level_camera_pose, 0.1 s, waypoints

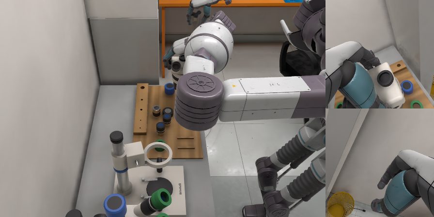R 163 840 1470, -18 98 3, -97 -18 16, 15, tips 22 33 154, 23 83 155, 9 55 93. L 82 805 1077, -1 98 20, 100 2 0, 93, tips 21 -1 154, 34 -115 155, 9 -115 154. Base. Camera 1893, 0 70 71, 100 0 0
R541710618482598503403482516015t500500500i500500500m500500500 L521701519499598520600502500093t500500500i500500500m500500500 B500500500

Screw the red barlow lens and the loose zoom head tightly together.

R541710617482598503403482516015 L529700517500599517600500501078t502458497i499520500m500522497
